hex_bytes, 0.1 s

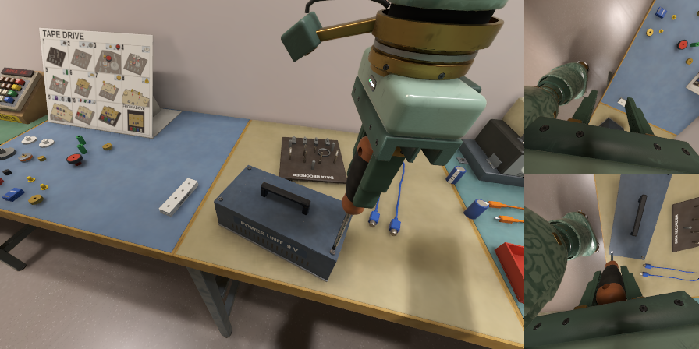R 110 174 173, -1 100 0, 13 0 99, 33. L -360 131 235, 0 100 0, 0 0 100, 50. Base. Head 0 43. Camera 1255, 0 68 73, 100 0 0

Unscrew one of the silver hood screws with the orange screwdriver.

80280B8047FF803A96FF38008008008008008008AF800800800800800
